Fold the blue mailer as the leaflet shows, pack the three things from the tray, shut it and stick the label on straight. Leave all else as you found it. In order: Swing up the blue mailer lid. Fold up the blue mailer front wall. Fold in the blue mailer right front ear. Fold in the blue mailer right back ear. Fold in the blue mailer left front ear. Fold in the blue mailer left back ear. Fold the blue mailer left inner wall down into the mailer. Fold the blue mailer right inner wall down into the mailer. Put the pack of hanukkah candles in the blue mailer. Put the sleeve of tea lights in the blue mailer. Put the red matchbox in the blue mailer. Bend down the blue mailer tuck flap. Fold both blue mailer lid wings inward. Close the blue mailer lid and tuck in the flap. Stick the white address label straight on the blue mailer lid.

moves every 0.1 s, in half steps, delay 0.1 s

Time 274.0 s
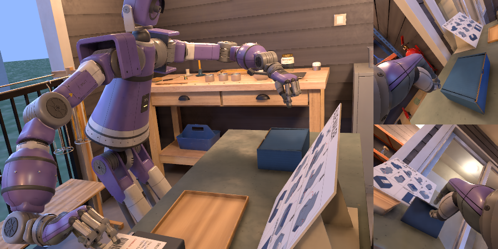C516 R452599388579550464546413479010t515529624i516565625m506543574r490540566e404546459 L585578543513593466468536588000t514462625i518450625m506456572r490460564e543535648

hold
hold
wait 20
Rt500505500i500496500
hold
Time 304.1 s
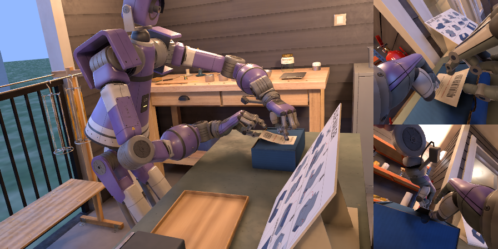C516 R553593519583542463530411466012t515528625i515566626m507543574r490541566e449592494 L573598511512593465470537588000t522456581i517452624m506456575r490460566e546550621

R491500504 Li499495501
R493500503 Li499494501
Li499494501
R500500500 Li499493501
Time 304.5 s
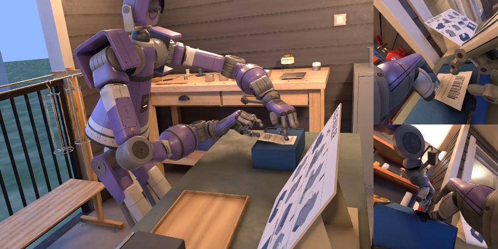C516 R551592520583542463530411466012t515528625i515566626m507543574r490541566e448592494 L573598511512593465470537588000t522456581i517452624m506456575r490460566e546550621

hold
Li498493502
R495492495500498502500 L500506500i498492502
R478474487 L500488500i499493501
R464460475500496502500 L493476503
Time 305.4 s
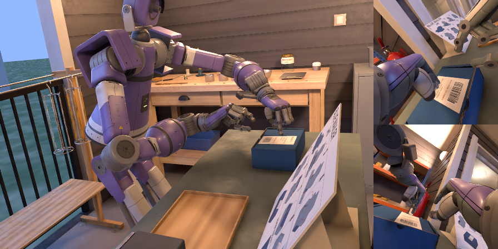C516 R540582509582547468538413469012t515528625i515566626m507543574r490541566e437584479 L567594514512593466469536588000t521456581i517454624m506456575r490460566e545550625

R460478423497484514500 L489524504i500498501
R457474418497484516500 L498522502i500498501
R457476418499484516500 L500522502
R465480432500488512500 L500516500
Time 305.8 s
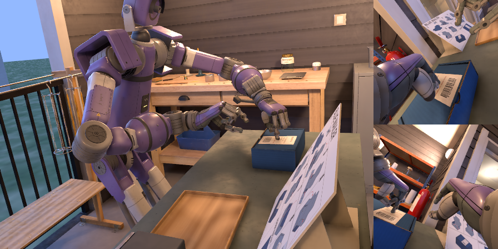C516 R532578493580555477550417476012t515528625i515566626m507543574r490541566e422563462 L566598514512593466469536588000t522456581i518453624m506456575r490460566e544553626

R482490466499494506500 L500514500502500502500
R496498489
hold
Li499499500
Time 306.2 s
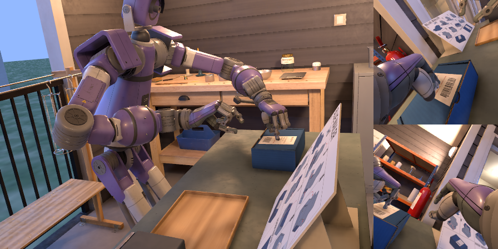C516 R529576488579557479553418478012t515528625i515566626m507543574r490541566e418557459 L566598514512593466469536588000t522456581i518452624m506456575r490460566e544553626

hold
L500512500
L500498502i499499501
L498482502i499498501
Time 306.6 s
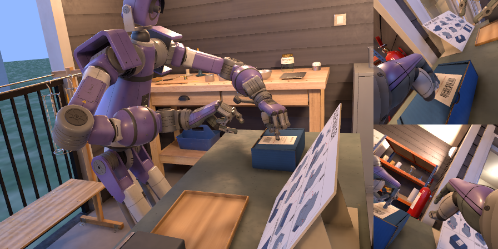C516 R529576488579557479553418478012t515528625i515566626m507543574r490541566e418557459 L566598514511593466469536588000t522456581i517451625m506456575r490460566e544553626

L487474504i499500500
L475476511i500502500
L466488520
L461496521
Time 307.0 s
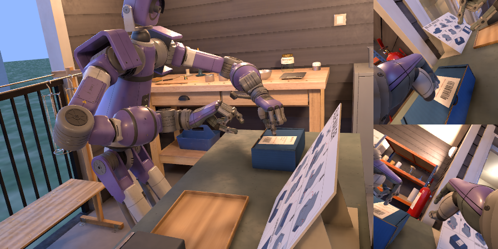C516 R529576488579557479553418478012t515528625i515566626m507543574r490541566e418557459 L561593516512594467469535588000t522456581i517452624m506456575r490460566e544552629

L471512515
L485524505i500501500
L496526501
L498522500i500500501
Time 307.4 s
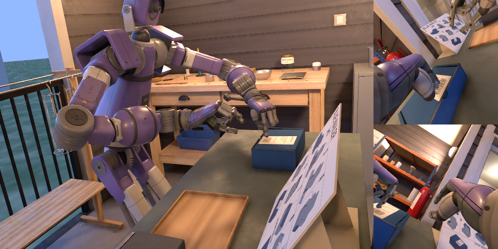C516 R529576488579557479553418478012t515528625i515566626m507543574r490541566e418557459 L557597518511594467469535588000t522456581i517453624m506456575r490460566e542556631

L500518500
L500518500
L500516500
hold
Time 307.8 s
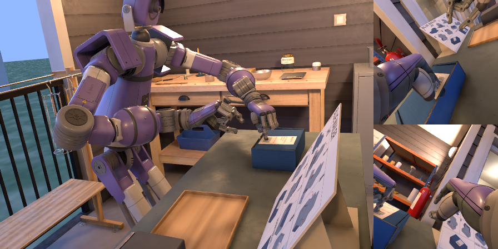C516 R529576489579557478553418478012t515528625i515566626m507543574r490541566e418557459 L557598518512593466469536588000t522456581i517453624m506456575r490460566e542557631

hold
Rt500495500i500504500 L500490502e506484501
Rt500490500i500510500 L501466504i500498501e511472504
Rt500485500i500515500 L504444509500498500500e512468511
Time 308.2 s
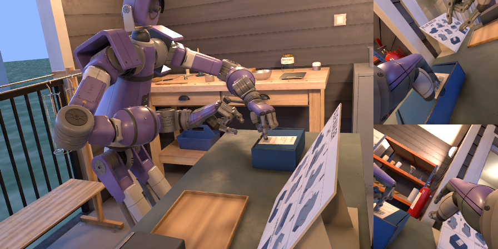C516 R529576488579557479553418478019t515523625i515571626m506544574r490541566e418557459 L558595519512593466469535588000t522456581i517452624m506456575r490460566e543554631

Rt500485500i500515500 L504444519498496500500i500499500e508472522
L509452536498496498500
L512460551498496498500
L519466569498494500500
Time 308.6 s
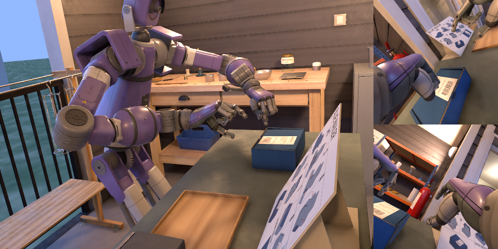C516 R529576488579557479553418478040t515509625i515585626m506544574r490541566e418557459 L559585525514593466467537587000t522456581i517452624m506456575r490460566e543549638

L523466582496492499500
L521464588496490499500i500501500
L521464590496490499500
L521466588496492499500
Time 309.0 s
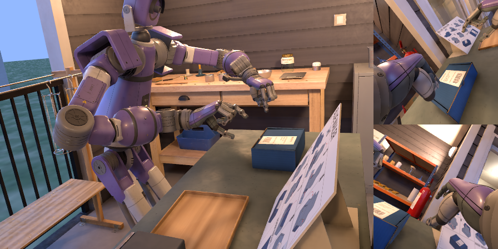C516 R529576488579557479553418478041t515508625i515585626m506544574r490541566e418557459 L564577543517592464461540583000t522456581i517452625m506456575r490460566e538542656

L523468588496492497500
L525464591495490497500
L520466584496490499500
L514480554498494500500
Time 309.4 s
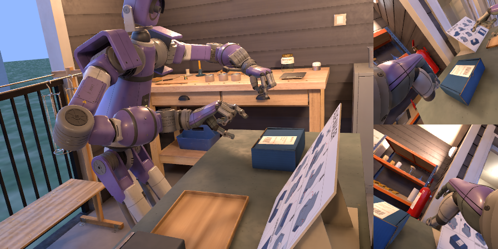C516 R529576488579557479553418478041t515508625i515585626m506544574r490541566e418557459 L569570562521590462457543579000t522456581i517452624m506456575r490460566e527535671

L505494517
hold
hold
L500500500
